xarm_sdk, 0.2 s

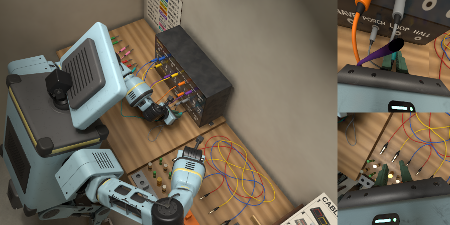R 474 -305 176, 26 27 -93, 70 -71 -1, 30. L 607 -21 50, 73 0 -68, 0 -100 0, 12. Base. Camera 10 -743 1519, 32 43 -84, 84 -53 5
right.set_servo_cartesian([473.6, -305.4, 175.7, -179.2, -22.0, 44.4])
right.set_gripper_position(230)
left.set_servo_cartesian([606.9, -20.8, 50.2, -179.8, -47.1, 0.0])
left.set_gripper_position(95)
base.move(0.0, 0.0, 0.0)

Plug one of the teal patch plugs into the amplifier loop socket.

right.set_servo_cartesian([473.7, -305.5, 175.6, -179.2, -22.0, 44.4])
left.set_servo_cartesian([617.8, -21.1, 50.4, -179.7, -47.1, -0.4])
left.set_gripper_position(2)
